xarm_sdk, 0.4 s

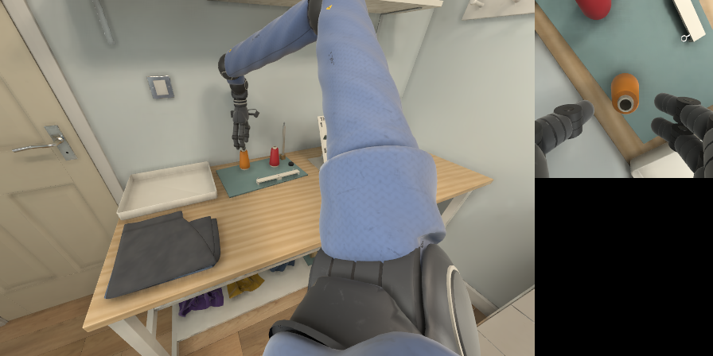R 769 -715 937, -1 0 -100, -44 90 0, 66, tips 0 -45 177, 15 43 178, -15 43 178. Base. Head -52 33. Camera 111 -77 1325, 52 -65 -55, -78 -62 0
arm.set_servo_cartesian([768.8, -715.2, 936.8, 180.0, -0.5, -153.7])
arm.set_gripper_position(369)
arm.move_thumb(0.0, -45.2, 176.6)
arm.move_index(15.2, 43.4, 178.2)
arm.move_middle(-15.2, 43.3, 178.0)
base.move(0.0, 0.0, 0.0)
head.move(-51.6, 33.2)

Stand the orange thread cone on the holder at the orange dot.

arm.set_servo_cartesian([768.8, -714.7, 929.1, 180.1, -0.4, -153.7])
arm.set_gripper_position(336)
arm.move_thumb(0.0, -40.2, 176.6)
arm.move_index(15.2, 38.4, 178.2)
arm.move_middle(-15.2, 38.3, 178.0)
head.move(-51.5, 33.2)
